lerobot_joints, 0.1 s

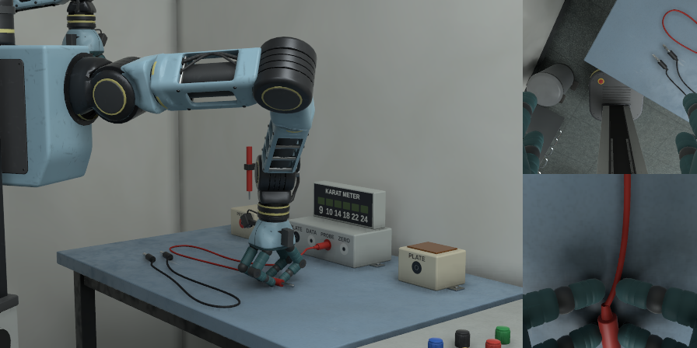R joints 11 99 -48 121 79 -50 59, 316 -397 -7, 4 6 -100, 87 -49 0, 6, tips 19 -11 109, 19 12 109, -19 13 108, -19 -13 108. L joints 122 27 -92 98 -60 99 -17, 403 59 349, 0 0 -100, 1 -100 0, 112, tips 19 66 131, 19 -66 131, -19 -66 131, -19 66 131. Torso joints 745. Base. Camera -1164 -966 435, 92 36 -14, 37 -93 0
{"right_j1.pos": 11.1, "right_j2.pos": 98.9, "right_j3.pos": -48.5, "right_j4.pos": 121.4, "right_j5.pos": 79.3, "right_j6.pos": -50.2, "right_j7.pos": 59.1, "right_grip.pos": 5, "right_thumb_x.pos": 18.6, "right_thumb_y.pos": -10.5, "right_thumb_z.pos": 109.1, "right_index_x.pos": 18.6, "right_index_y.pos": 11.7, "right_index_z.pos": 109.4, "right_middle_x.pos": -18.6, "right_middle_y.pos": 13.1, "right_middle_z.pos": 108.4, "right_ring_x.pos": -18.6, "right_ring_y.pos": -13.4, "right_ring_z.pos": 108.3, "left_j1.pos": 122.4, "left_j2.pos": 27.2, "left_j3.pos": -91.9, "left_j4.pos": 97.7, "left_j5.pos": -59.6, "left_j6.pos": 98.7, "left_j7.pos": -17.2, "left_grip.pos": 100, "left_thumb_x.pos": 18.6, "left_thumb_y.pos": 66.1, "left_thumb_z.pos": 131.0, "left_index_x.pos": 18.6, "left_index_y.pos": -66.1, "left_index_z.pos": 131.0, "left_middle_x.pos": -18.6, "left_middle_y.pos": -66.1, "left_middle_z.pos": 131.0, "left_ring_x.pos": -18.6, "left_ring_y.pos": 66.1, "left_ring_z.pos": 131.0, "t1.pos": 745.2, "forward.pos": 0.0, "left.pos": 0.0, "turn_left.pos": 0.0}

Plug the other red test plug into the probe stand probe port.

{"right_j1.pos": 11.0, "right_j2.pos": 98.7, "right_j3.pos": -48.7, "right_j4.pos": 121.0, "right_j5.pos": 79.5, "right_j6.pos": -49.8, "right_j7.pos": 58.8, "right_grip.pos": 0, "right_thumb_x.pos": 18.6, "right_thumb_y.pos": -5.5, "right_thumb_z.pos": 109.1, "right_index_x.pos": 18.6, "right_index_y.pos": 6.8, "right_index_z.pos": 109.4, "right_middle_x.pos": -18.6, "right_middle_y.pos": 14.5, "right_middle_z.pos": 109.1, "right_ring_x.pos": -18.6, "right_ring_y.pos": -15.8, "right_ring_z.pos": 109.0, "left_j1.pos": 122.3, "left_j2.pos": 27.1, "left_j3.pos": -92.0, "left_j4.pos": 97.5, "left_j5.pos": -59.6, "left_j6.pos": 98.7, "left_j7.pos": -17.2, "left_grip.pos": 100, "left_thumb_x.pos": 18.6, "left_thumb_y.pos": 66.1, "left_thumb_z.pos": 131.0, "left_index_x.pos": 18.6, "left_index_y.pos": -66.1, "left_index_z.pos": 131.0, "left_middle_x.pos": -18.6, "left_middle_y.pos": -66.1, "left_middle_z.pos": 131.0, "left_ring_x.pos": -18.6, "left_ring_y.pos": 66.1, "left_ring_z.pos": 131.0, "t1.pos": 744.9, "forward.pos": 0.0, "left.pos": 0.1, "turn_left.pos": 0.0}
